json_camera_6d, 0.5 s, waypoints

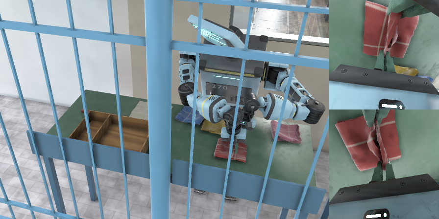R 331 194 1658, 13 80 58, 95 6 -29, 9. L 361 140 1736, -22 84 50, -94 -31 11, 4. Base. Camera 1170, 0 -82 -58
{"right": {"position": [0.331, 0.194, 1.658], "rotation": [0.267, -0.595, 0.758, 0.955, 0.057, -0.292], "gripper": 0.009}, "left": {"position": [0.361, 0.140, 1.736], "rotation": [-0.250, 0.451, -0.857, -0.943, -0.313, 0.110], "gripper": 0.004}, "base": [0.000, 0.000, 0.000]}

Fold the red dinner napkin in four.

{"right": {"position": [0.352, 0.221, 1.670], "rotation": [0.267, -0.591, 0.761, 0.954, 0.048, -0.298], "gripper": 0.004}, "left": {"position": [0.380, 0.168, 1.749], "rotation": [-0.250, 0.453, -0.855, -0.944, -0.311, 0.111], "gripper": 0.006}, "base": [0.000, 0.000, 0.000]}
